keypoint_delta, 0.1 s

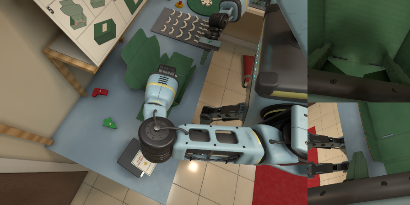R 300 636 540, -21 74 -64, -89 12 44, 0. L 76 711 360, 0 100 0, 90 0 -44, 108. Base. Camera 726, 4 91 41, 100 -5 0

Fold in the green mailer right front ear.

R499537496500500500500500500 L499517500507498498499500502 B500500500
